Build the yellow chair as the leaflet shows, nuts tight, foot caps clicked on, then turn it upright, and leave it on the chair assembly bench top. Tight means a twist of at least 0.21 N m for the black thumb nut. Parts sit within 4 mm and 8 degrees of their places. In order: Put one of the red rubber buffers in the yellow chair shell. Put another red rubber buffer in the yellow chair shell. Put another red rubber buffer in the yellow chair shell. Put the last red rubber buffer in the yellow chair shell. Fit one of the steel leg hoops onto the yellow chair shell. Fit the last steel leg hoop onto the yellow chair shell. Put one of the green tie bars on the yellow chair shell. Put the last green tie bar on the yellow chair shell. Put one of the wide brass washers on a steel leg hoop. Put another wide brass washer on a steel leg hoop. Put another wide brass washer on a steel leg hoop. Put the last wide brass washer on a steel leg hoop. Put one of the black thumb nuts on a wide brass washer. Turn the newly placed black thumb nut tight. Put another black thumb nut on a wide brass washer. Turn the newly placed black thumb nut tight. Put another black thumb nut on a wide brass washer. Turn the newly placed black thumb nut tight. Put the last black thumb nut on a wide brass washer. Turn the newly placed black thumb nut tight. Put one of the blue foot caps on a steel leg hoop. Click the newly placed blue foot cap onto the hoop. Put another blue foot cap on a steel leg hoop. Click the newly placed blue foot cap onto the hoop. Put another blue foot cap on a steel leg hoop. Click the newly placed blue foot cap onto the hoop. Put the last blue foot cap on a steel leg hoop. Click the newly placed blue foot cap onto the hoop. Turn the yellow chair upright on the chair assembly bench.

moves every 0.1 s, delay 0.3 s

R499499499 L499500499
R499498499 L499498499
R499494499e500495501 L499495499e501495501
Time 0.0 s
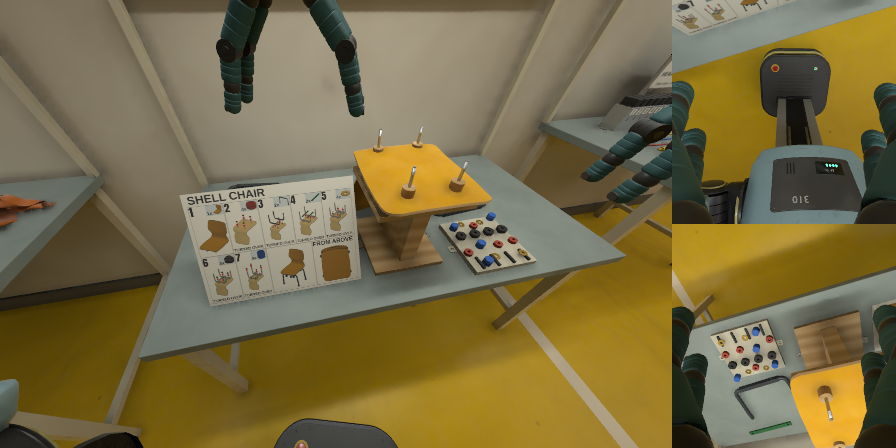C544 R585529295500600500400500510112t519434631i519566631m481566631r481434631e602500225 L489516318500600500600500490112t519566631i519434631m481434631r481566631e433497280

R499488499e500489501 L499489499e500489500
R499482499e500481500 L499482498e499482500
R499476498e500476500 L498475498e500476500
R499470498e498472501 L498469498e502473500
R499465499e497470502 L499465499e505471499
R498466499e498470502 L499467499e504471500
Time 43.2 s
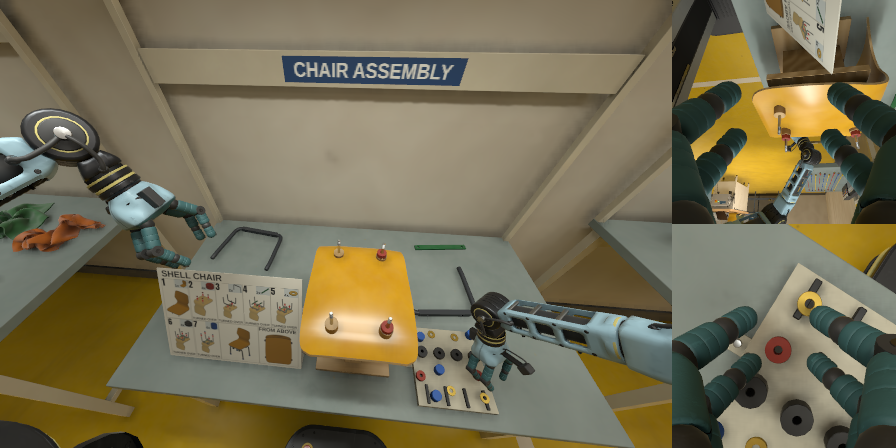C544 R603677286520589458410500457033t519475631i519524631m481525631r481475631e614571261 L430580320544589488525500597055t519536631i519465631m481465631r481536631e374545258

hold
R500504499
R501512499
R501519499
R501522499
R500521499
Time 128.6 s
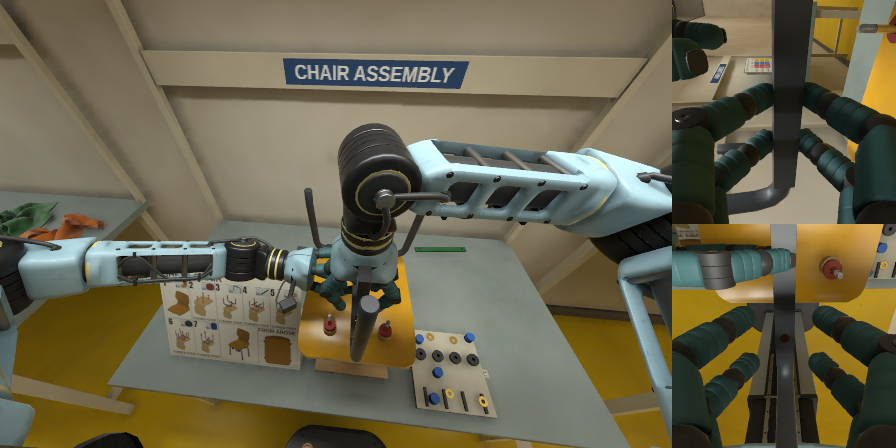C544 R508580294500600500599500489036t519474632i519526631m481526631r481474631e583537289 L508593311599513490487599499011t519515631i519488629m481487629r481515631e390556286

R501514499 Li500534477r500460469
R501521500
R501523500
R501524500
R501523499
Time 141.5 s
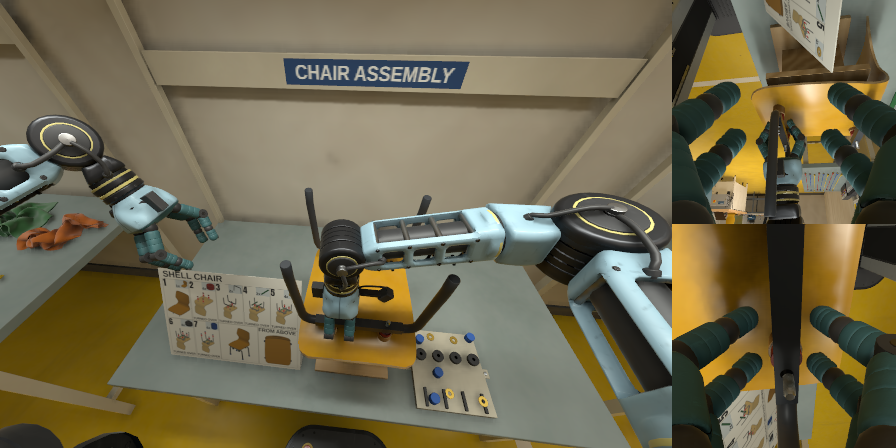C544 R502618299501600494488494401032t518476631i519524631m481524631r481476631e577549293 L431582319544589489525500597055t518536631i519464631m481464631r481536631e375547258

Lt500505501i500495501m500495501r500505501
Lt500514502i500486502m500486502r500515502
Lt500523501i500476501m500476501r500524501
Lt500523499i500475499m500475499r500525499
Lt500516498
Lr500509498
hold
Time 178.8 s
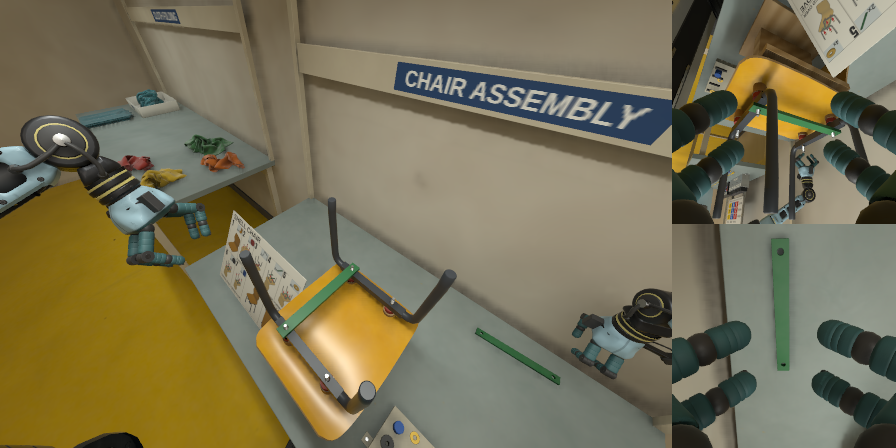C544 R652654294500600500436500423035t519474610i519526610m481526610r481474610e624557235 L430581319544589489525500597053t519535617i519465618m481465618r481535618e373550257

hold
hold
hold
hold
R499500499 L499501499
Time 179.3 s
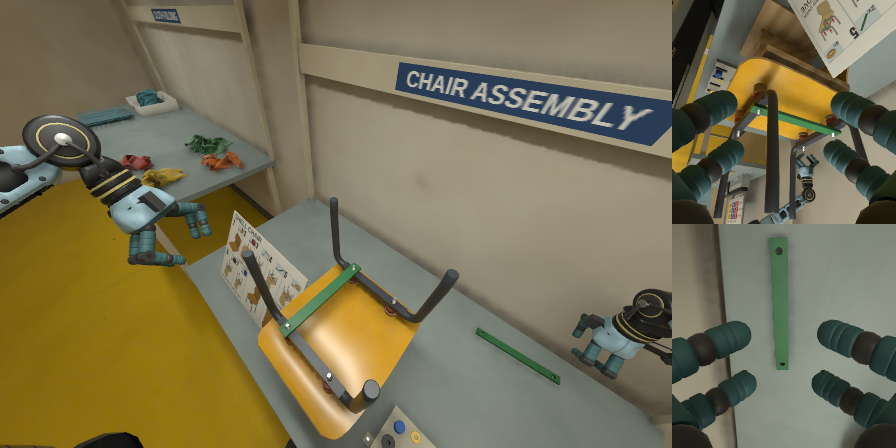C544 R653653294500600500436500423035t519474610i519526610m481526610r481474610e625557235 L430582319544589489525500597053t519535617i519465618m481465618r481535618e374550258

R500506499e500507501 L500506499e500507501
R500514499e500515501 L500514499e500515501
R500524499e500524502 L500524499e500523501
R499531499e499529504 L499532499e500528500
R499533499e499530504 L499533499e500529500
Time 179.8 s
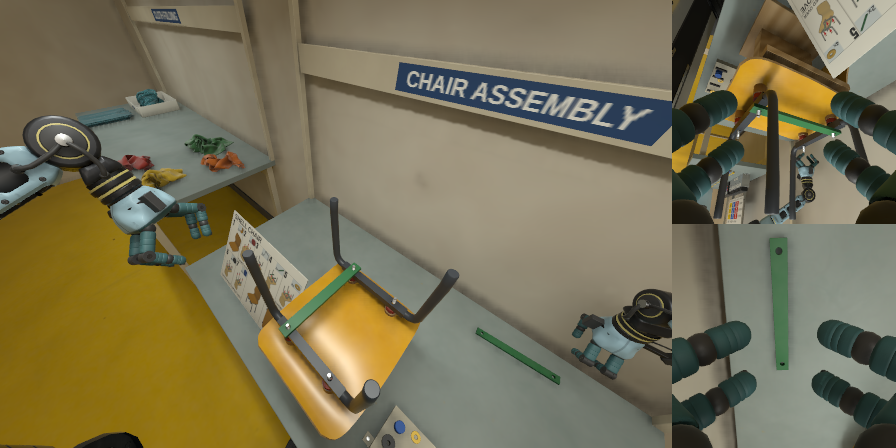C544 R653654294500600500436500423035t519475610i519526610m481526610r481474610e626557235 L430582319544589489525500597053t519535617i519465618m481465618r481535618e374550258

R499529499e500528503 L499530499e500528500
R500526499e500527501 L499527499e500526500
R500525499e500526501 L499525498e500525501
R500525499e500526501 L499525498e500525501
R500525499e500526501 L500525499e500526501
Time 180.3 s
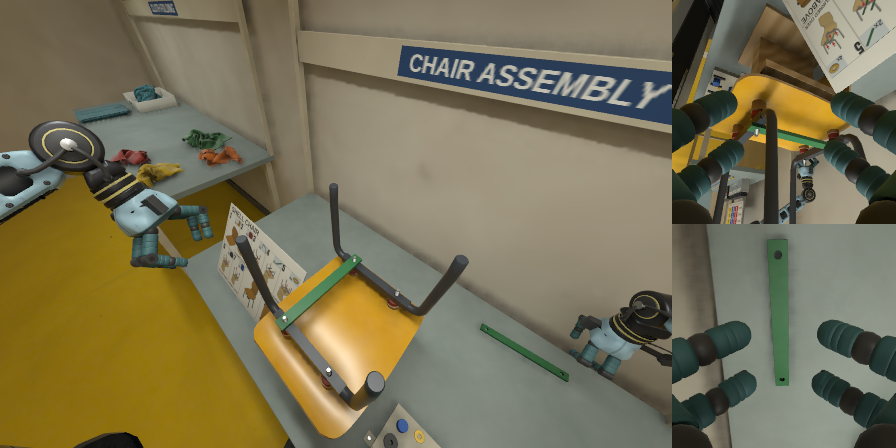C544 R653655294500600500436500423035t519475610i519526610m481526610r481474610e625558236 L430583319544589488525500597053t519535617i519465618m481465618r481535618e374551258

R499525499e500526501 L500526499e500526501
R499524499e500526500 L500525499e500526501
R499520499e500524498 L499521499e500525502
R500513499e501519497 L499513499e501520502
hold
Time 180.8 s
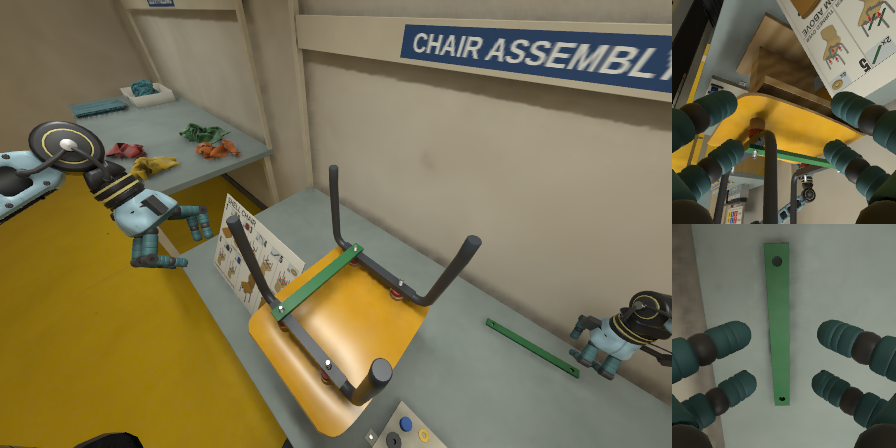C544 R653655294500600500436500423035t519475610i519526610m481526610r481474610e625558236 L430583319544589489525500597053t519535617i519465618m481465618r481535618e374551258

hold
hold
hold
R496500505500499500500
R493500510500498500500
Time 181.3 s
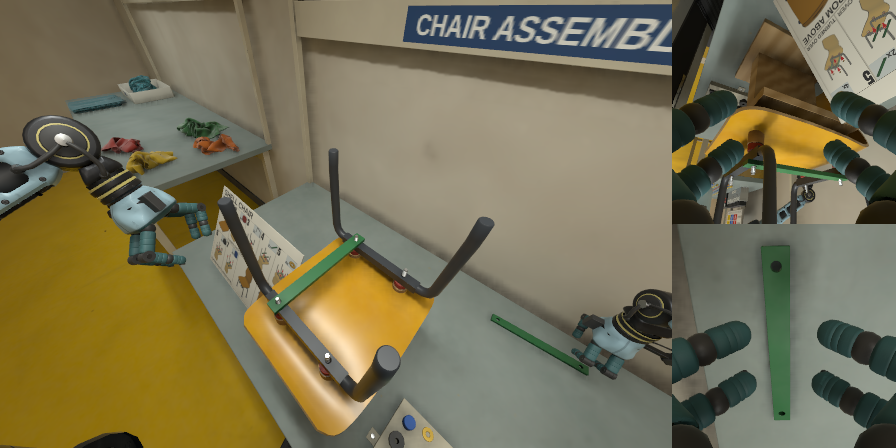C544 R653653294500600500436500423035t519475610i519526610m481526610r481474610e625557235 L430582319544589489525500597053t519535617i519465618m481465618r481535618e374550258

R490500515
R490500516500498500500
R492500512
hold
hold
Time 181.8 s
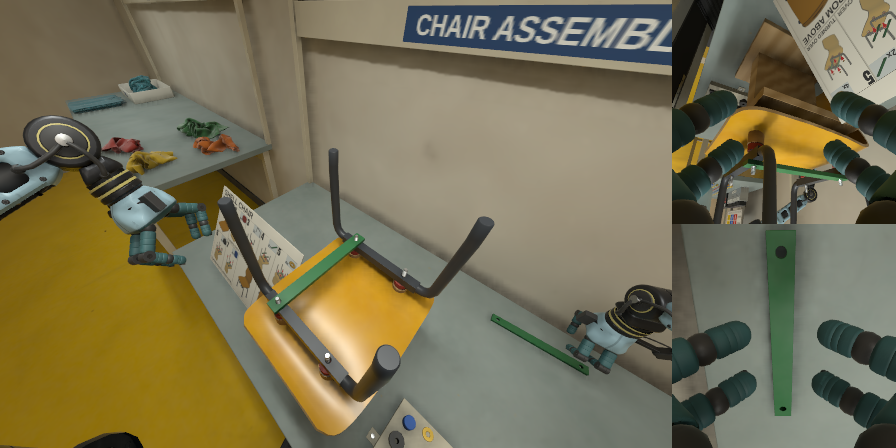C544 R651654297500600500437500422035t519474610i519526610m481526610r481474610e625558237 L430582319544589489525500597053t519535617i519465618m481465618r481535618e374550258

R499499499
hold
hold
R501509498
R503519496i500499500m500499500r500501500
R504532494500501500500m500499500
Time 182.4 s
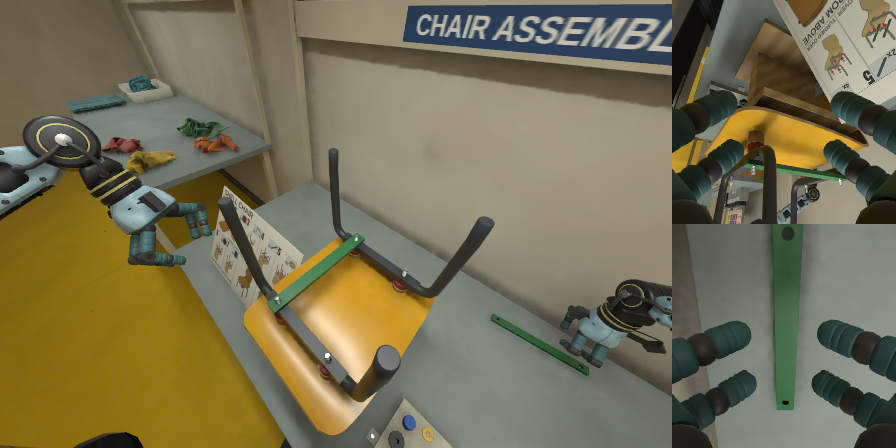C544 R650654299500600500438500422035t519475610i519526610m481526610r481474610e625558239 L430582319544589489525500597053t519535617i519465618m481465618r481535618e374550258

R505539493m500500499
R504538494m500501500
R503533495501501499500
R501527497
R500522498i500500499
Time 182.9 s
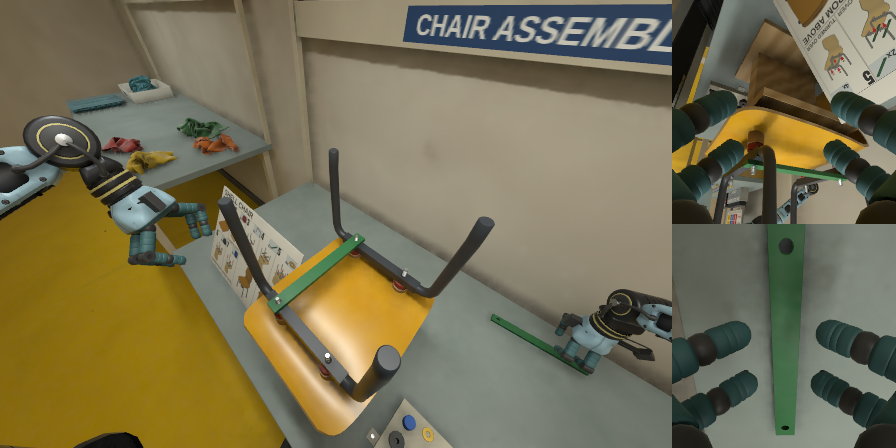C544 R651664298499600499437499422034t519474610i519525610m481525609r481475610e624561243 L430582319544589489525500597053t519535617i519465618m481465618r481535618e374550258

R500514499r500499500
hold
hold
Rt500504499i500495499m500496499r500504499
L500500499
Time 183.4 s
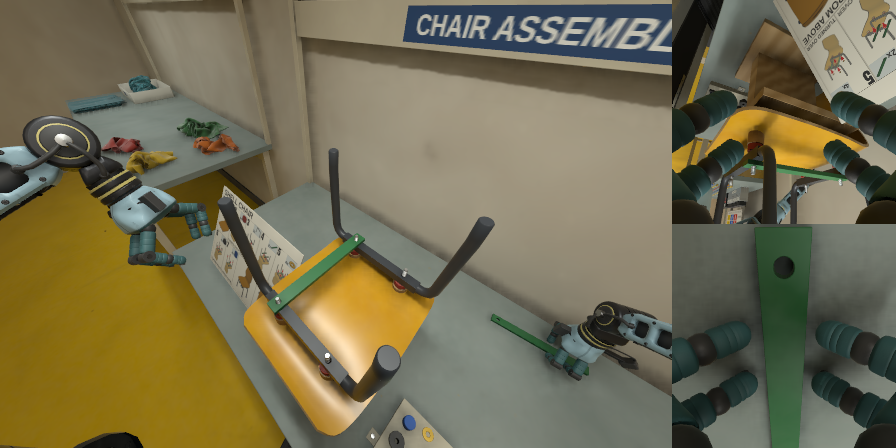C544 R652673297500600500436500423034t519475610i519525610m481525610r481475610e621567248 L430582319544589489525500597053t519535617i519465618m481465618r481535618e374550258

Rt500504500i500495500m500496500
Rt500505500i500495500m500495500r500505500
Rt500505500i500495500m500495500r500505500
Rt500505500i500495500m500495500r500505500
Rt500501500i500499500m500499500r500501500
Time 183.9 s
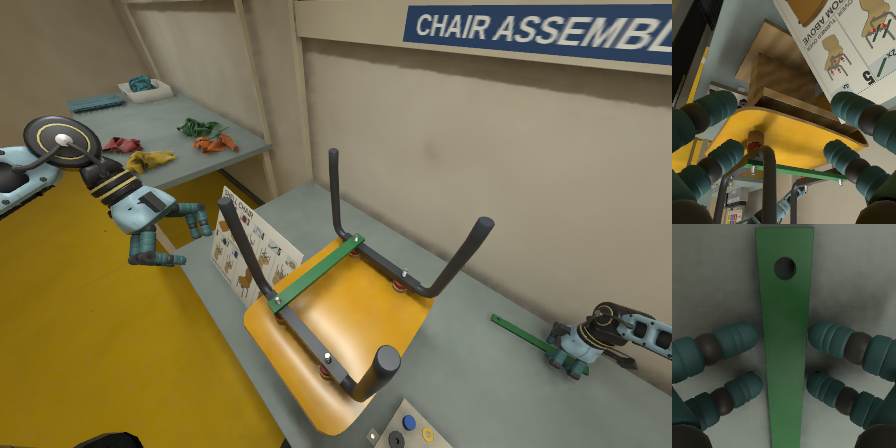C544 R652674297500600500436500423025t519479609i519520609m481522609r481479609e621568249 L430582319544589489525500597053t519535617i519465618m481465618r481535618e374550258

Rt500505496i500491495m500492495r500508495
Rt500511492i500484488m500484488r500516488
Rt500514488i500479481m500480482r500520482
Rt500513490i500480483m500481484r500519484
Rt500510493i500484488m500484488r500516488
Rt500510492i500483487m500484487r500516487
hold
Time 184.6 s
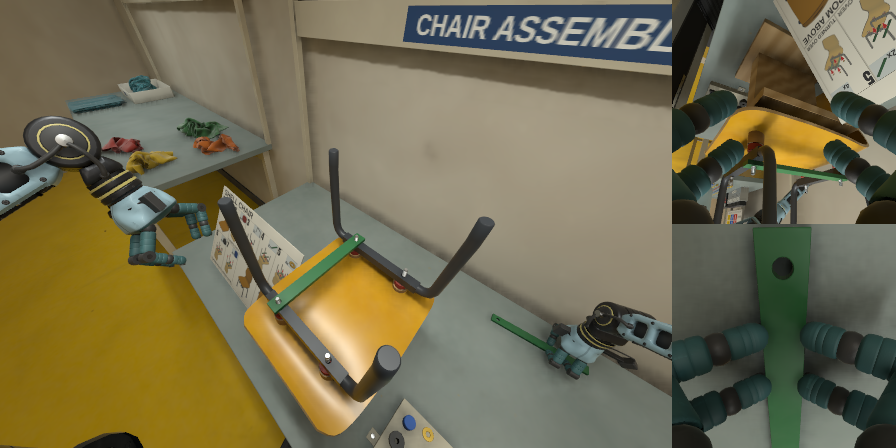C544 R652673297500600500436500423013t519485606i519515607m481515606r481485606e621567248 L430582319544589489525500597053t519535617i519465618m481465618r481535618e374550258

hold
R500495499
R500487499
R500473499
R499460499
R499455499
R499459499
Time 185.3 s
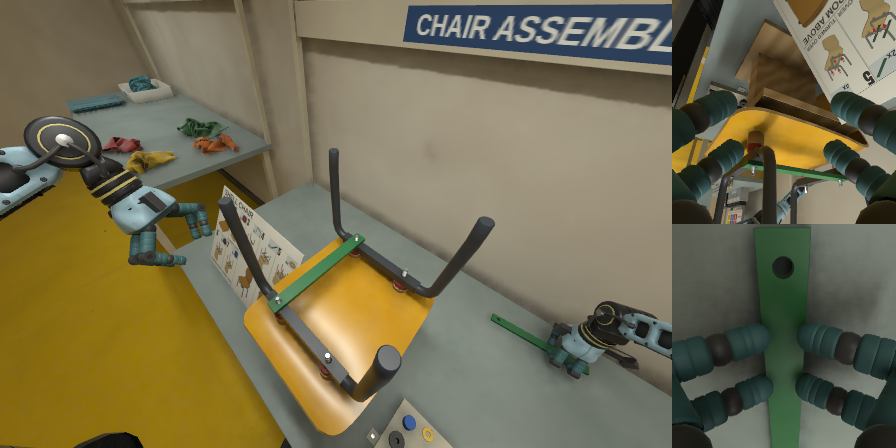C544 R652672297500600500437500423013t519485607i519515607m481515607r481485607e621567248 L430582319544589488525500597053t519535617i519465618m481465618r481535618e374550258

R499471499
hold
hold
hold
hold
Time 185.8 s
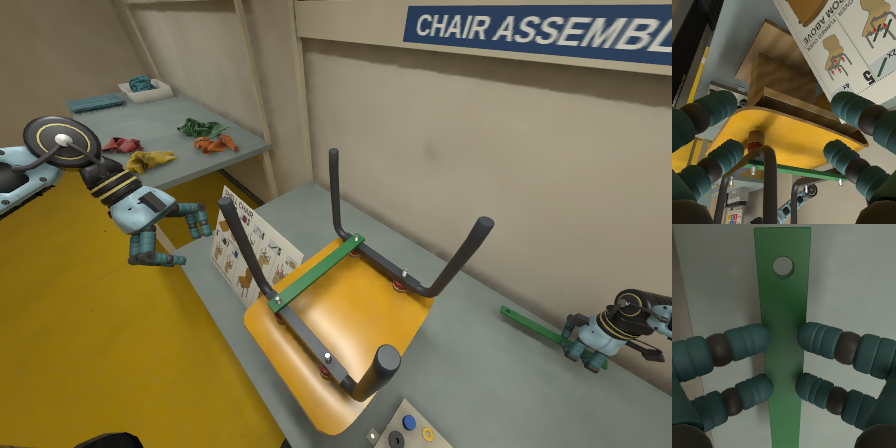C544 R652658297501600501437501423013t519485606i519515608m481515607r481485607e625559239 L430582319544589489525500597053t519535617i519465618m481465618r481535618e374550258

Rm500483485
R500499499
R496496499500500501500
R488490500500500503500
R476481501499501505500
R462471502499501507500
R452463503499501508500
